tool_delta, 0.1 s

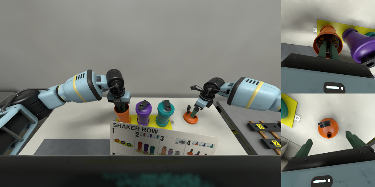R 365 513 359, -1 100 0, 71 1 70, 110. L -111 453 331, 0 100 1, 100 0 -9, 13. Base. Camera 616, 0 71 71, 100 0 0

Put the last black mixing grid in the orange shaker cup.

R500500514499499499500 L500500500500500500523 B500500500
